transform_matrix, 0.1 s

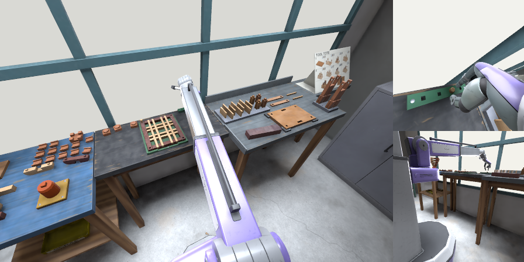R 898 -210 877, 0 0 -100, 71 -71 0, 7, tips 15 29 122, 15 66 123, 6 36 86, -9 32 78, -19 32 70. Base. Camera 33 137 1487, 67 -30 -68, -41 -91 0
matrix: 0.706 0.708 0.000 0.898 0.708 -0.706 -0.005 -0.210 -0.003 0.004 -1.000 0.877; gripper: 0.007; thumb: 0.015 0.029 0.122; index: 0.015 0.066 0.123; middle: 0.006 0.036 0.086; ring: -0.009 0.032 0.078; little: -0.019 0.032 0.070
base: 0.000 0.000 0.000

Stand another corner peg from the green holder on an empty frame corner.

matrix: 0.706 0.708 0.000 0.898 0.708 -0.706 -0.005 -0.210 -0.003 0.004 -1.000 0.878; thumb: 0.015 0.029 0.121; middle: 0.006 0.036 0.087; ring: -0.008 0.032 0.077; little: -0.018 0.032 0.070
